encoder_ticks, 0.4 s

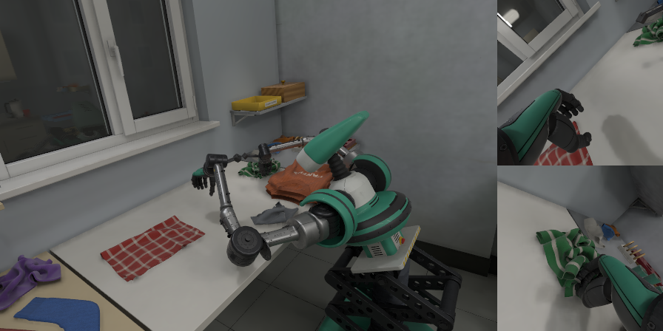R joints 143 32 -112 84 68 -93 101, 718 -220 793, 8 -10 -99, 61 -78 13, 0, tips 16 47 120, 21 60 124, 5 55 122, -13 58 122, -27 60 109. L joints 118 69 -55 106 83 -76 19, 633 274 930, 23 -7 -97, -92 30 -24, 43, tips 15 -18 124, 21 -76 125, 4 -76 125, -13 -77 121, -28 -79 109. Torso joints 24. Base. Camera -245 1041 1442, 60 -72 -35, -78 -61 -9
3673,2410,778,3009,2821,993,3194,0,16,47,120,21,60,124,5,55,122,-13,58,122,-27,60,109,3387,2832,1425,3254,2987,1189,2264,43,15,-18,124,21,-76,125,4,-76,125,-13,-77,121,-28,-79,109,24,0,0,2048

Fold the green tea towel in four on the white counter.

3671,2405,770,3014,2806,992,3203,0,18,62,113,20,45,119,4,51,122,-13,55,122,-27,57,109,3387,2830,1425,3253,2986,1189,2263,43,15,-18,124,21,-75,125,4,-75,125,-13,-76,121,-28,-79,109,24,0,0,2048
